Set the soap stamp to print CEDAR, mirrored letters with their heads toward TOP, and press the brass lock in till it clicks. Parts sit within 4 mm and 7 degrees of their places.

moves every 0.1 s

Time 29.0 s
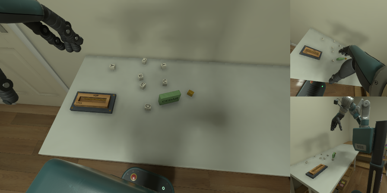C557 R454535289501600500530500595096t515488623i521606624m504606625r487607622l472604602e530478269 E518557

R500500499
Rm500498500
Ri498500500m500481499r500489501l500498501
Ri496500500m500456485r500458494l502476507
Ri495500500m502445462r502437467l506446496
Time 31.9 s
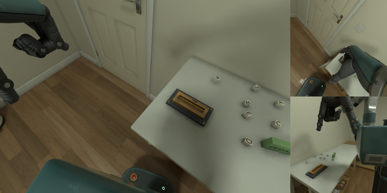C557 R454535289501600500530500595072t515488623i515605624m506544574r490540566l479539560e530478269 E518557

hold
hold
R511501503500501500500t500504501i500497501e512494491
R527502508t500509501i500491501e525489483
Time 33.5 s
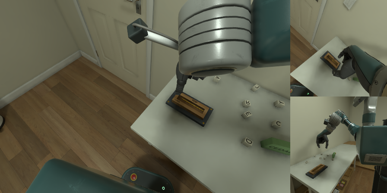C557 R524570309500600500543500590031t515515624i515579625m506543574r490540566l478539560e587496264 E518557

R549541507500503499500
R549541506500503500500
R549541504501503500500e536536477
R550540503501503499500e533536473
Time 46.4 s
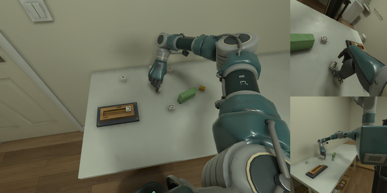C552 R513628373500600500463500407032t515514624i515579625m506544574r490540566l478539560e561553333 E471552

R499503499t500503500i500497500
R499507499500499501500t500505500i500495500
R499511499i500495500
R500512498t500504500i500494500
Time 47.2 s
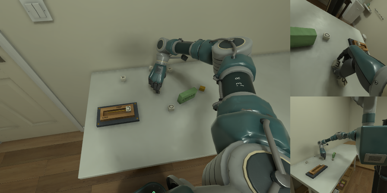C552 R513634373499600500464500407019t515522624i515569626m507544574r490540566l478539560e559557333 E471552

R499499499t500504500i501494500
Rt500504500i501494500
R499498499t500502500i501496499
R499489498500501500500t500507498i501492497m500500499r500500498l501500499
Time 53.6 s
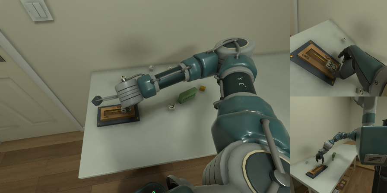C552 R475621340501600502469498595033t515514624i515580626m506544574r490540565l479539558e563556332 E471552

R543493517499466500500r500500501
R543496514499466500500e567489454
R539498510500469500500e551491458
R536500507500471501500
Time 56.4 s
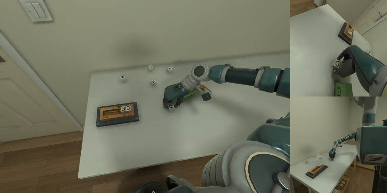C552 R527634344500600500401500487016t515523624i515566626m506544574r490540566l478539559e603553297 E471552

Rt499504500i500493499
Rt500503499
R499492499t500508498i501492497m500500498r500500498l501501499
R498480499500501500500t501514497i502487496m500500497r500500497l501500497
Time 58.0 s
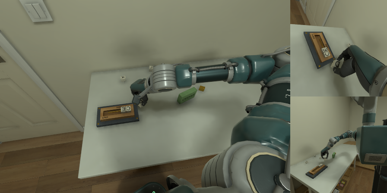C552 R487616339501600500432500573014t515525624i515563626m506544564r490541557l478540551e585553318 E471552

R446502493500537501500e420514550
R448505493501536501500e415515541
R457510493501530500500r499501499e425515527
R473517494500520500500e449515513
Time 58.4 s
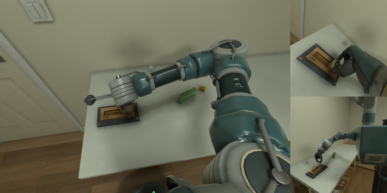C552 R469618336500600500469500595014t515525624i515563626m506545563r490542556l478541551e553559335 E471552

R486521496500511500500
R496515498
hold
hold
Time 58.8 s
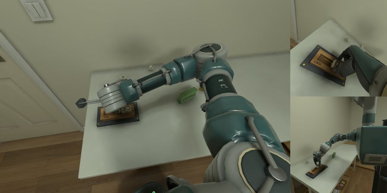C552 R463624335500600500483500599014t515525624i515563626m506545563r490542556l478541551e546563336 E471552

R499500499
R499500499501500500500
R501501498506501501500
R503503497512502501500
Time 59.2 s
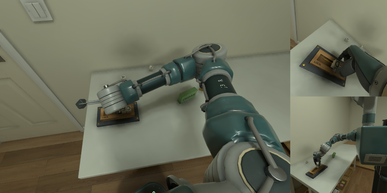C552 R463624336500600501484499599014t515525624i515563626m506545563r490542556l478541551e546563336 E471552

R502504497511502501500
R500504497506500501500
R500503497503500501500
R501502497501500500500
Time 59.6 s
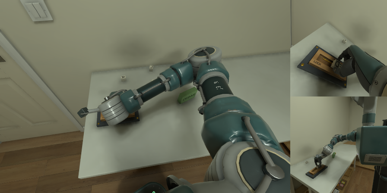C552 R464626335498599514485486598014t515525624i515563626m506545563r490542556l478541551e544566336 E471552

R500502498497500499500
R499502500494500499500
R500503502492500499500
R500504503492500499500
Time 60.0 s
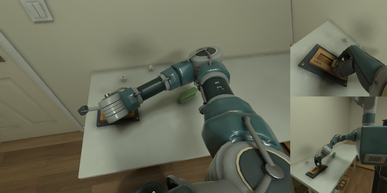C552 R464627335499600507485493599014t515525624i515563626m506545563r490542556l478541551e545566336 E471552

R501504502493500499500
R501503501
R501502500
R500501499500500500500e500497500
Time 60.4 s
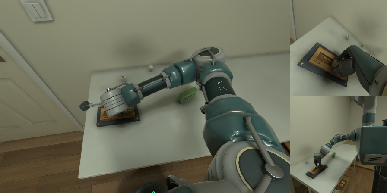C552 R464629336500600501485499599014t515525624i515562626m506545563r490542556l478541551e547565336 E471552

hold
hold
hold
hold
R500500499t501508498i501493498
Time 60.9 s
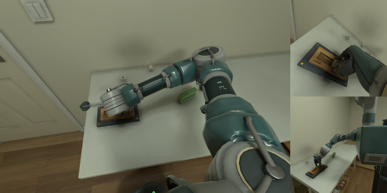C552 R464629336500600500485500599014t515525624i515563626m506545563r490542556l478541551e546565336 E471552

Rt500501500i500499500
Rt500499500i500501500
Rt500498500i500501500
Rt500498500i500502500
Rt500497500i500502500
Rt500493500i500511500m500500502r500498502l500499501
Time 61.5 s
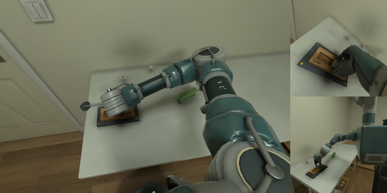C552 R464629336500600500485500599018t515522625i515565626m506545563r490542556l478541551e547565336 E471552

R499497499t500489500i500518499m500499506r500498506l501498505
R499487501500502500500t500493500i500518499m500500506r500499505l500499504
R499478504500504501500t500498500i500508499m500500506r500500503l501499506
R500477514500512502500i500499500m500499505r500500502
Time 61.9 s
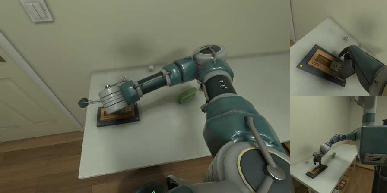C552 R464625337499600500488500599036t515513625i515584625m506545569r490541561l478540555e547563336 E471552

R500482525500521503500m500499504r500500502l501499504
R499488537501529504500m500499503r500500502l500500502e489498502
R499493544501535505500i500499500r500500502e485499503
R499497547502538506500i500499500r500500502
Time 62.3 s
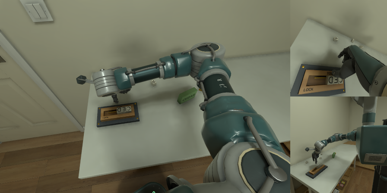C552 R464620349495600501520500598033t515514625i515580625m506543574r490541563l478539559e543562337 E471552

R499499548504539506500r500500502
R499499548505539505500r500500502
R499500547505539504500e468505500
R499501547506539504500e463504499
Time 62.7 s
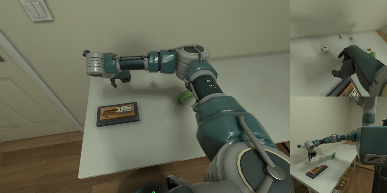C552 R463618372489599512574500567032t515514625i515579625m506543574r490540566l478539559e531564337 E471552

R498503546506538503500e459505496
R499508540506534502500e456507494
R498512533506528501500
R499518522505519501500
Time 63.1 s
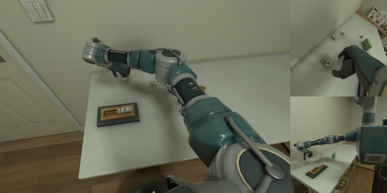C552 R463622390494597523597500524032t515514625i515579625m506543574r490540566l478539559e514567335 E471552

R500521512503510500500
R501515504502504500500
R500505500501501500500
R500499499
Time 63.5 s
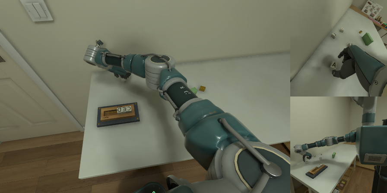C552 R463628394496597526599500514032t515514625i515579625m506543574r490540566l478539559e508570333 E471552

hold
R500500499t500503500i500498500
R499503499500498500500t500505500i500495500
R498506500500497500500
R498509501500497500500t500505500i500496500
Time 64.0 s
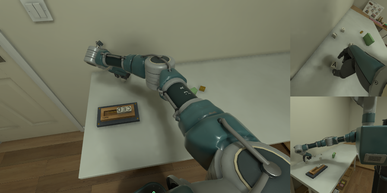C552 R463629394496597525599500516027t515517625i515576625m506543574r490540566l478539559e508571333 E471552

R499511501t500504500i500496500
R500509500t500504500i500496500
R500506500t500504500i500496500
Rt500505500i500496500
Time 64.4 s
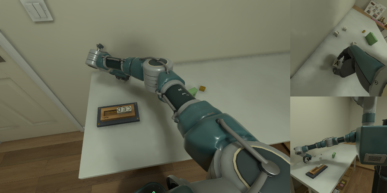C552 R462633395495597525598500518020t515523625i515571625m506543574r490540566l478539559e507573332 E471552

Rt500505500i500496500
Rt500505500i500496500
Rt500505500i500496500
Rt500501500i500499500
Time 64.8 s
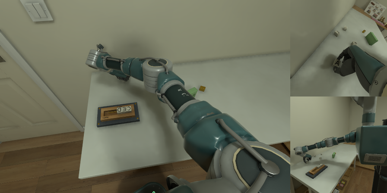C552 R462634395495597525598500518013t515528625i515568626m506543574r490540566l478539559e507573332 E471552

Rt500505499i500495499m500500499r500500499
Rt501510497i501490497m500500497r500500497l501500497
Rt501513496i501487496
R501499498m500500497r500500497
Rt501513496i502488497m500500497r500500497l501501498
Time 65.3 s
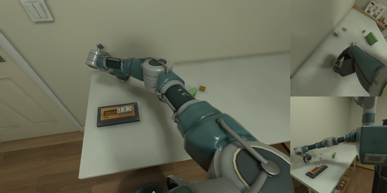C552 R462634395495597525598500518011t515528624i515566625m506543570r490540563l479539556e507573332 E471552

Rm500500497l501501498
Rm500500497r500500497l500500498
R500493498t501513497m500500497l500500498
R500481498500499500500i501487497m500500497r500501497l500500498
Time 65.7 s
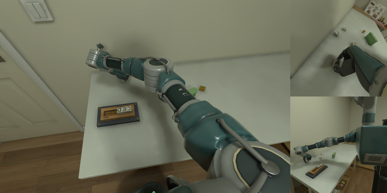C552 R463632395495597525598500518011t515529624i516567625m506544567r490540560l479540554e507573332 E471552

R499469492500495500500
R498462482500488500500m500500497r500501498l500501498e529482510
R498465470500479500500e540483511
R498475460500471500500m500501498r500501498e544487509
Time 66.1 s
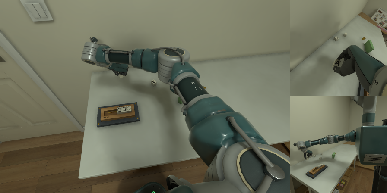C552 R462619389491597525594500534011t515529624i515567625m507544564r490541557l478541552e519566336 E471552

R497486452500466500500
R497494447499462500500
R496498444499459500500
R496500443499458500500e540494498
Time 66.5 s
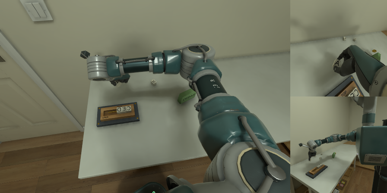C552 R461615368480597517564500577012t515529624i515567625m506544563r490542556l478541551e537564337 E471552

R495500443499458500500
R495501443499458500500
R495504447499461500500
R496508455500466500500e523501494
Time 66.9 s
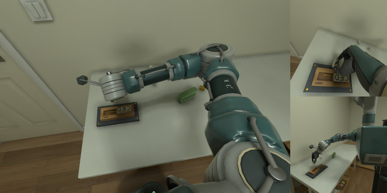C552 R458616342474597501504500600012t515529624i515567625m506544563r490542556l478541551e550562336 E471552

R497514465500474500500e517503495
R498520478499485500500e510505497
R499520489499493500500
R499511497
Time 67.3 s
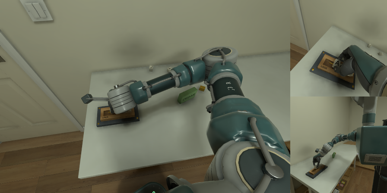C552 R458623334475597496484500599012t515529624i515567625m506544563r490542556l478541551e553564334 E471552

R500503499
hold
hold
R502502497508499502500
R504504495515498503500
